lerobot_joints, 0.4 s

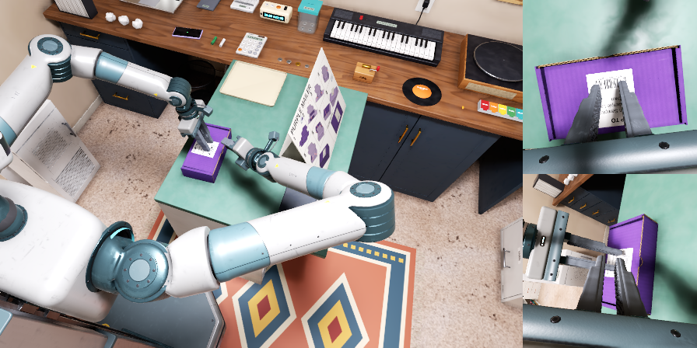R joints 104 60 -137 123 -40 -6 8, 577 -175 170, 46 73 -50, 4 -59 -81, 14. L joints 92 10 -112 88 -85 54 -10, 606 -78 83, 2 -24 -97, -100 -7 0, 26. Torso joints 723. Base. Camera -16 -484 1101, 48 15 -86, 32 -95 1
{"right_j1.pos": 104.3, "right_j2.pos": 59.5, "right_j3.pos": -137.3, "right_j4.pos": 122.6, "right_j5.pos": -39.6, "right_j6.pos": -6.0, "right_j7.pos": 8.5, "right_grip.pos": 11, "left_j1.pos": 92.0, "left_j2.pos": 10.0, "left_j3.pos": -112.4, "left_j4.pos": 88.3, "left_j5.pos": -84.8, "left_j6.pos": 54.1, "left_j7.pos": -10.1, "left_grip.pos": 20, "t1.pos": 723.4, "forward.pos": 0.0, "left.pos": 0.0, "turn_left.pos": 0.0}

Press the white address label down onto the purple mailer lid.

{"right_j1.pos": 106.4, "right_j2.pos": 61.2, "right_j3.pos": -138.2, "right_j4.pos": 123.3, "right_j5.pos": -39.3, "right_j6.pos": -4.2, "right_j7.pos": 8.4, "right_grip.pos": 11, "left_j1.pos": 91.1, "left_j2.pos": 9.6, "left_j3.pos": -112.6, "left_j4.pos": 87.4, "left_j5.pos": -85.2, "left_j6.pos": 53.8, "left_j7.pos": -10.4, "left_grip.pos": 20, "t1.pos": 723.4, "forward.pos": 0.1, "left.pos": -0.1, "turn_left.pos": 0.0}
